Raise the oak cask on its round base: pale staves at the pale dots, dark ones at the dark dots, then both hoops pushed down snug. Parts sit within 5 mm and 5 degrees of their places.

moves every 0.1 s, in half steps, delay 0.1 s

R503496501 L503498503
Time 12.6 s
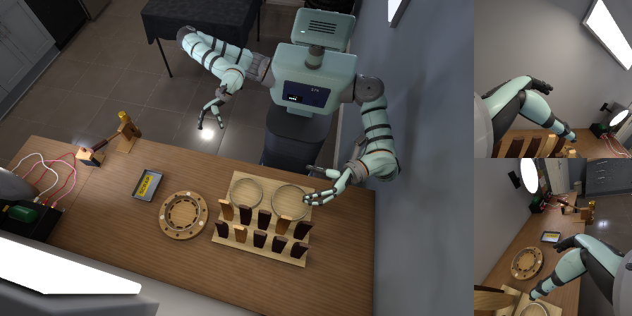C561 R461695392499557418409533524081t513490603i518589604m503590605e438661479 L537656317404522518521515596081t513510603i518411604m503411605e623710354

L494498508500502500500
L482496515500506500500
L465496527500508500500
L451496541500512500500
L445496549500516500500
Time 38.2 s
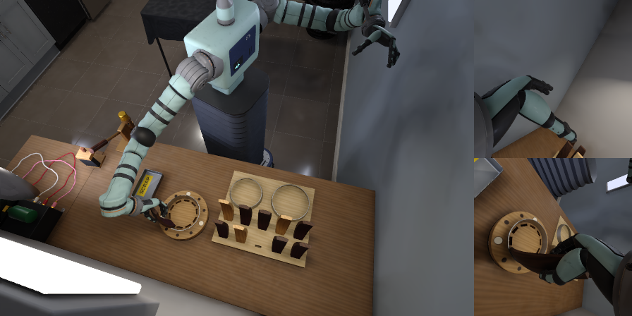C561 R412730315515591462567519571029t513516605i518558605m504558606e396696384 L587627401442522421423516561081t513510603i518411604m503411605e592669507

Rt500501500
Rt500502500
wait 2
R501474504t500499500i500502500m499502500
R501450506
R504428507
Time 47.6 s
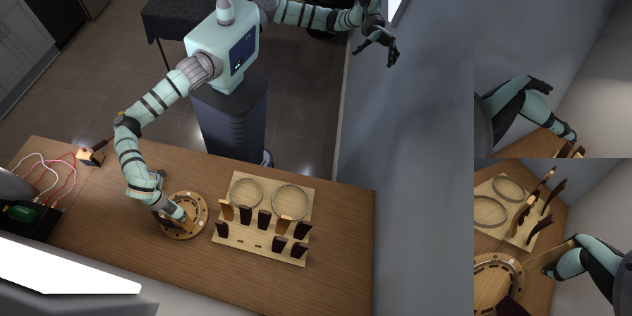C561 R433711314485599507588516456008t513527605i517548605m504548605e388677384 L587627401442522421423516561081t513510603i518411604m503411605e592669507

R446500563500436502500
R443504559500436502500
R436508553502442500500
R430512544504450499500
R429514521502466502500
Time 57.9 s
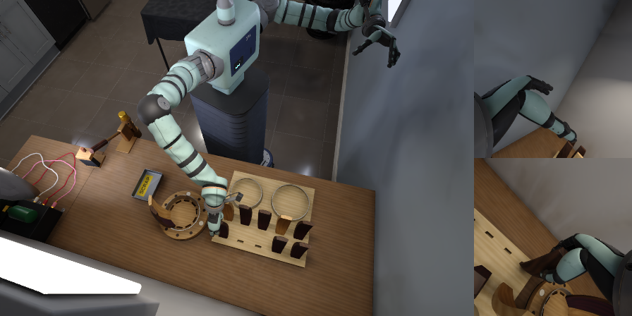C561 R470729307504598519474519405024t513522604i517558605m504559605e434633363 L588627401442522421423515561081t513510603i518411604m503411605e592669507

R498508502i500497500m500496500e513506495
Rt500503500i500496500m500495500e506502499
Rt500504500i500496500m500495500
R499496504t500505500
Rt500499500i500496500m500495500
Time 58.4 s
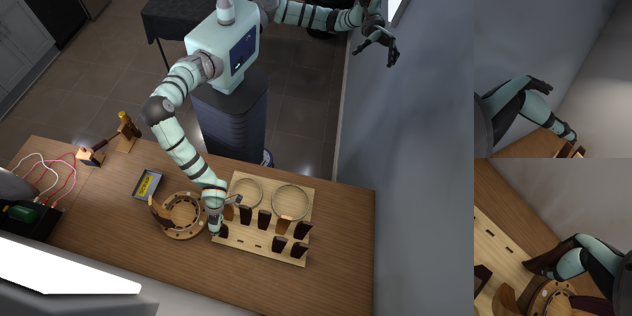C561 R470731307505598519474520405013t513526605i517553605m504552605e435634362 L587627401442522421423516561081t513510603i518411604m503411605e592669507

Rt500499500i500496500m500495500
Ri500496500m500495500
Ri500496500m499500500
Ri500496500
Ri500495500
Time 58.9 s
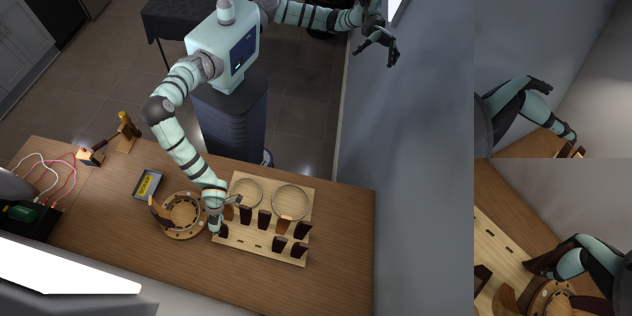C561 R470731307505598519474520406012t513524605i517548605m503549606e435634362 L587627401442522421423516561081t513510603i518411604m503411605e592669507

Rt500506498i500498499m500497499
Rt501512497i500496498m501495499
Rt501517495i500494497m501494498
Ri499492496
Ri499491496
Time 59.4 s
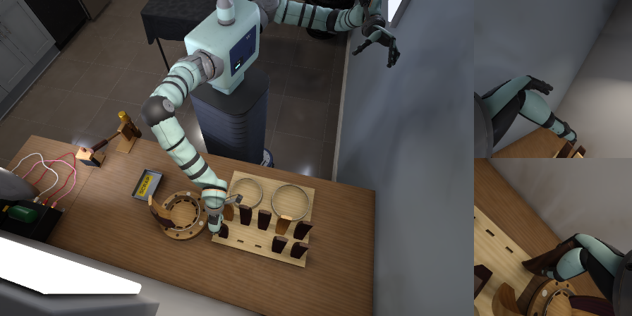C561 R470731307505598519474520405008t513527605i518548605m504548605e435634362 L588627401442522421423516561081t513510603i518411604m503411605e592669507

R499494504m500494498
R499486504i500491497
R499476504e501490504
R501464504e498480509
R500452502
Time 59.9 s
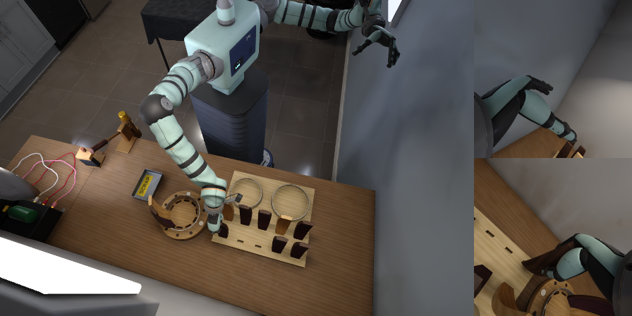C561 R470727307506598519474520405008t513527605i518547605m503547606e433632363 L587627401442522421423516561081t513510603i518411604m503411605e592669507

R499452504
R499464504
R499478504
hold
hold
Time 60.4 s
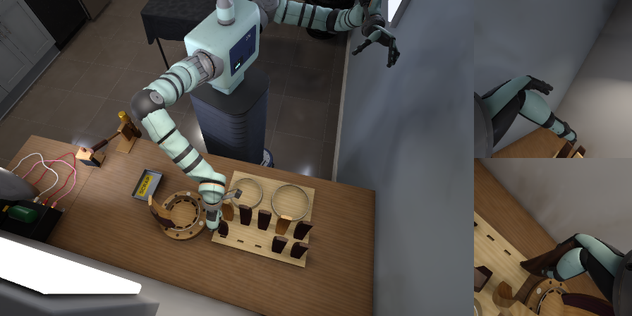C561 R470719307506598519474520405008t513527605i518547605m503548606e429630365 L587627401442522421423516561081t513510603i518411604m503411605e592669507

hold
hold
hold
R497494503
R495494503
hold
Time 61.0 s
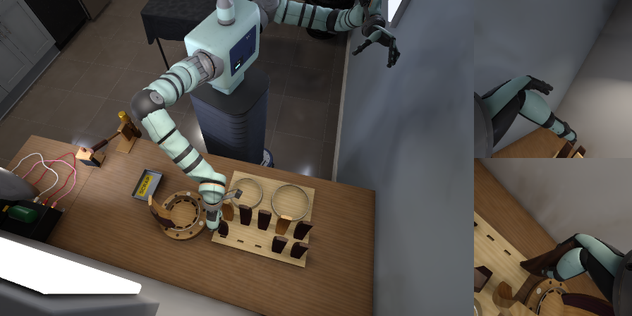C561 R469719307506598519474520406008t513527605i518547605m503548606e428630365 L587627401442522421423516561081t513510603i518411604m503411605e592669507

hold
hold
hold
Re493510497
Re485516497
R493486508500498500500e471520500
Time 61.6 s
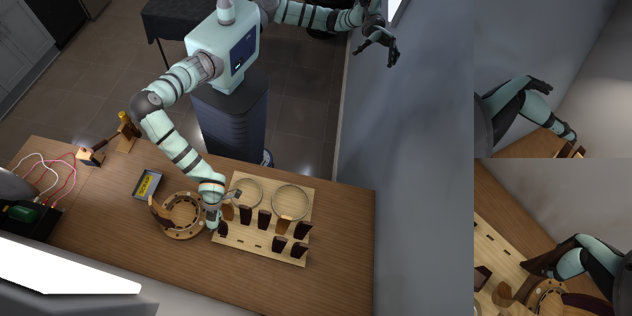C561 R469719307505598519474520406008t513527605i518547605m503548606e426632365 L588627401442522421423516561081t513510603i518411604m503411605e592669507

R484470514500496500500t502514496m501494497e444530506
R472462522500488500500
R466466532500476500500
R459472537500468500500
R447472540498458502500
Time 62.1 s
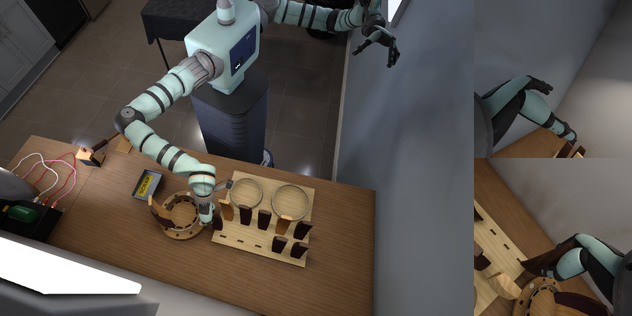C561 R462712312503598520490520403008t514526605i518547605m504547606e402656370 L587627401442522422423516561081t513510603i518411604m503411605e592669507

R434476547498448502500
R425486549498442502500
R420496546498440502500
R419504544498440500500
R419510542498440500500
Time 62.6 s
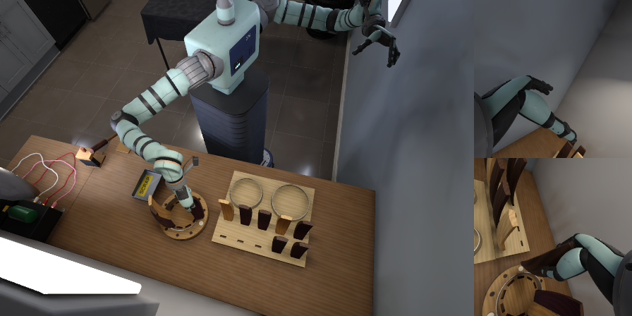C561 R441710324492598516541518411008t514526605i518547605m504547606e385679389 L588627401442522421423516561081t513510603i518411604m503411605e592669507

R419508544498440500500
R420502546498438500500
R418498546498440500500e485526552
R416496547498442500500e487516546
R419502540500454500500e488508539
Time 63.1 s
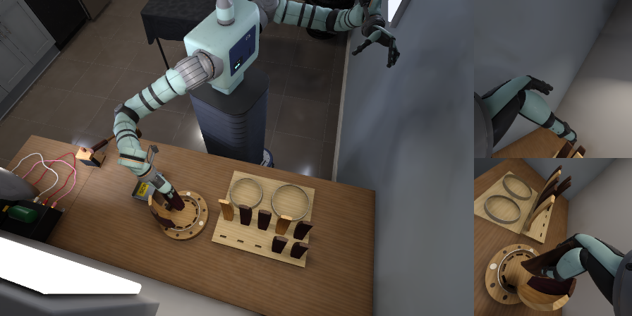C561 R418711335486599506583515447008t514526605i518547605m504547606e379689407 L587627401442522421423516561081t513510603i518411604m503411605e592669507

R422512529500474502500
R438518517500490502500
R460520506
R480514500
hold
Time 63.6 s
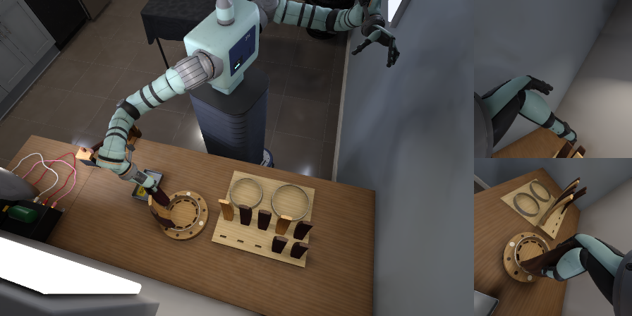C561 R404717339485599505589516457008t514526605i518547605m504547606e378691412 L587627401442522421423516561081t513510603i518411604m503411605e592669507

R500496502
hold
hold
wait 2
R502498500
Ri499492497m500494497
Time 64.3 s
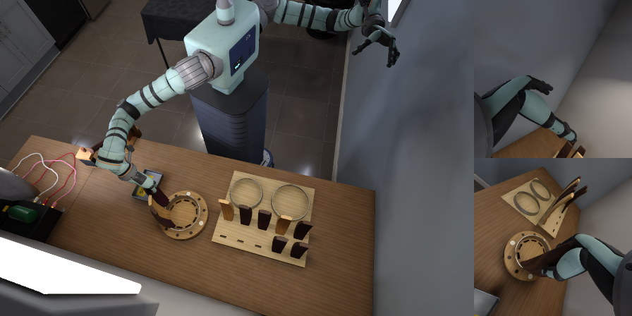C561 R404717339485599505589516457008t514526605i518547605m504547606e378691412 L587627401442522421423516561081t513510603i518411604m503411605e592669507

hold
hold
R504498501500498500500
R508500500
R510502498500498500500
